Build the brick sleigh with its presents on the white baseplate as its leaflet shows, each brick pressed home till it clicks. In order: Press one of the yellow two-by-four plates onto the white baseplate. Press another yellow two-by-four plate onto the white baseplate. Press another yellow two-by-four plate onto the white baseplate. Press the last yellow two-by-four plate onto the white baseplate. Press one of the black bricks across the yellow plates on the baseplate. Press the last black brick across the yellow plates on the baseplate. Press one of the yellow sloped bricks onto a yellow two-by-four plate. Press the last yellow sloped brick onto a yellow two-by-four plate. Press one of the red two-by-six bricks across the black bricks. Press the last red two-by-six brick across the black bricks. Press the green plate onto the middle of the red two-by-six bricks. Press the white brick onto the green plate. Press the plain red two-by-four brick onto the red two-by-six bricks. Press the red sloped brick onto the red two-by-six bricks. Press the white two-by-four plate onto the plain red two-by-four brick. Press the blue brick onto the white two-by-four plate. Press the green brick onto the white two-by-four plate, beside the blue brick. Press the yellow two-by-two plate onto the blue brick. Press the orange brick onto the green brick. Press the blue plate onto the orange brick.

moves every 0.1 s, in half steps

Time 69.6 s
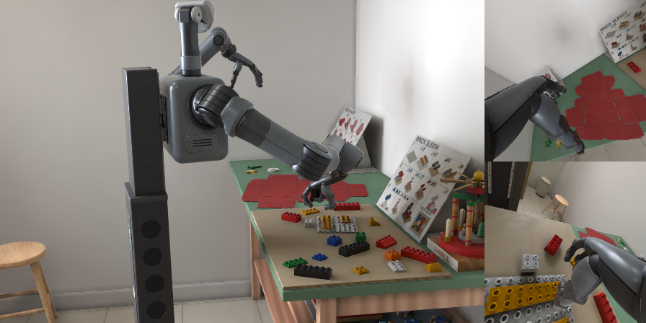C512 R562642728498600501425498567026t517518608i527576609m506543575r487541566e547580635 L503544838499600500404499472096t517513622i529394623m506393625r482393621e416555816

R489506557501536501500
R489508557503536500500
R489510557503536500500e494512516
R490510556503536500500
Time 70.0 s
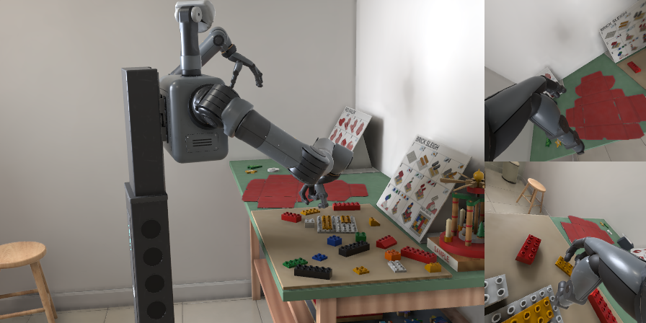C512 R560644741498600502446497584026t517518608i527576609m506543575r487541566e545583639 L503544838499600500404499472096t517513622i529394623m506393625r482393621e416555816

R491510551503534500500
R492510541503528500500
R493506534501520499500
R496504523500514500500
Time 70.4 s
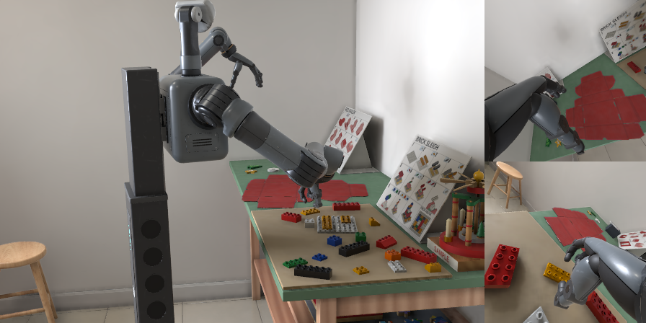C512 R558646750498600503463496593026t517518608i527576609m506543575r487541566e544586642 L503544838499600500404499472096t517513622i529394623m506393625r482393621e416555816

R496502513500510500500
R499502504
hold
hold
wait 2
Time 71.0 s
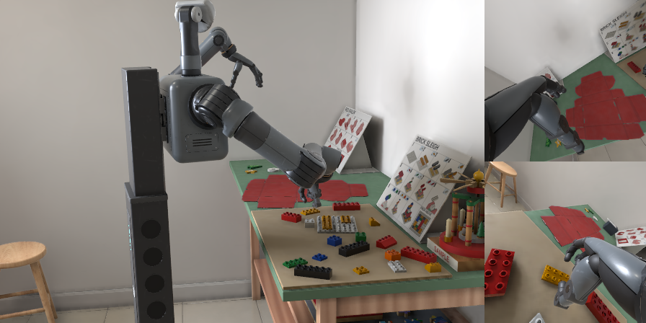C512 R558646751498600503466496594026t517517608i527576609m506543575r487541566e543587643 L503544838499600500404499472096t517513622i529394623m506393625r482393621e416555816

R500508500
R500516500500498500500
R500526500
R500534500t500503500i500497500
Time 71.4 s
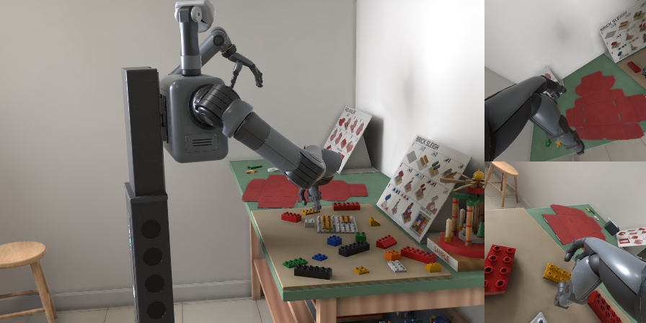C512 R558649751498600503466496594026t517518608i527576609m506543575r487541566e542588644 L503544838499600500404499472096t517513622i529394623m506393625r482393621e416555816

R500530500t500505500i499495500
R500518500
R500508500t500503500i499495500
Ri499495500
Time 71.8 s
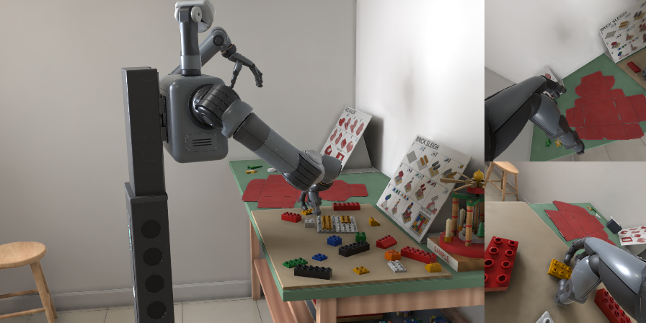C512 R558653750498600503466496594019t517521607i526570609m506543575r487541566e541589645 L503543838499600500404499472096t517513622i529394623m506393625r482393621e416555816

Rt500502500i499495500
Rt500503500i499495500
Rt500504501i500499500
Rt500501500i500499499m500500499
Rt500501500i500498499m500500497r500500497
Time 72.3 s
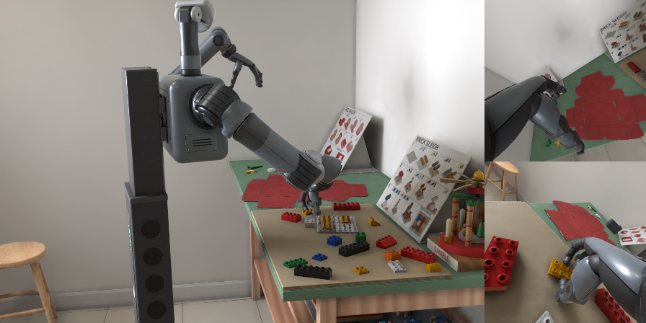C512 R558653750499600503466497594016t517523607i526566609m506544575r487541566e542589645 L503544838499600500404499472096t517513622i529394623m506393625r482393621e416555816

Rt501502500i500496499
Rm500500497r500500497
Rt500502500m500500497r500500497
R499502501m500500497
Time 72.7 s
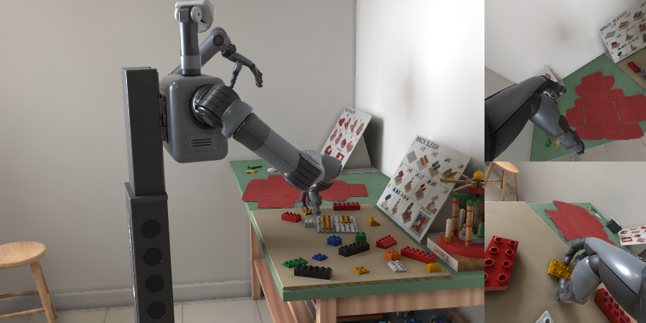C512 R558653750499600503466497594015t517524608i526566609m506544571r487541562e542589645 L503544838499600500404499472096t517513622i529394623m506393625r482393621e416555816

Rm500500497r500501498
R500500500
R500494500
R500486500
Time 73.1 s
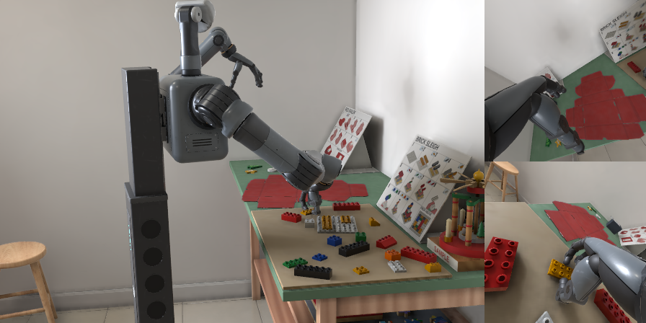C512 R558653751498600503466497594014t517524608i526566609m506544568r487542561e542589645 L503544838499600500404499472096t517513622i529394623m506393625r482393621e416555816

R500472500
R503462494501498499500
R510466480500488500500
R519476464500478500500
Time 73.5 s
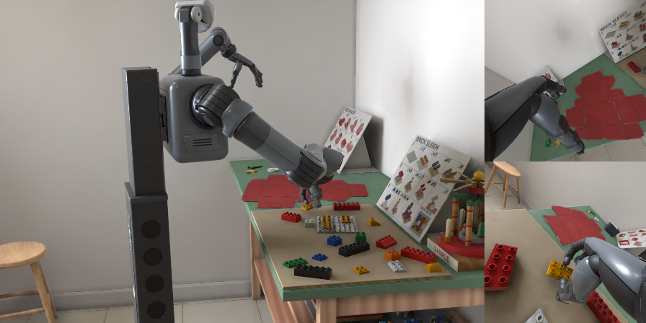C512 R559646749499600503462496592014t517524608i526565609m506544568r487542560e543586643 L503544838499600500404499472096t517513622i529394623m506393625r482393621e416555816

R528486447500470500500 L501500499
R532496437499466501500
R533500433499462501500
R533500433500460500500
